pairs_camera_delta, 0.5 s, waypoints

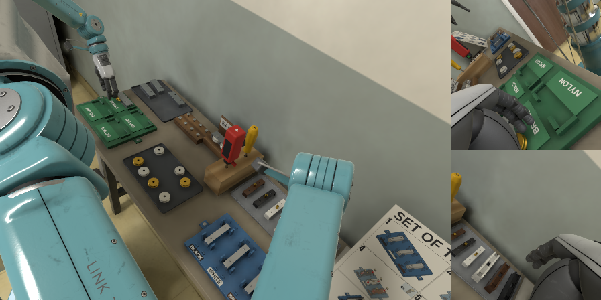R 150 124 542, -17 69 71, 73 -39 56, 96, tips 15 -12 123, 21 106 124, 4 106 125. L -442 -219 1037, -17 69 70, -66 -61 43, 42, tips 15 -18 125, 24 -76 126, 7 -75 125. Base. Camera 706, 17 -69 -71

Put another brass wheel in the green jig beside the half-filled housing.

R: position x=+0 y=+0 z=+0 | L: position x=+62 y=+67 z=-70 rotation rx=+0.1 ry=-0.1 rz=+0.1 grip=+1 thumb thumb_x=+0 thumb_y=+1 thumb_z=+0 index index_x=+0 index_y=-1 index_z=+0 middle middle_x=+0 middle_y=-1 middle_z=+0 | base forward=+0 left=+0 turn_left=+0.0
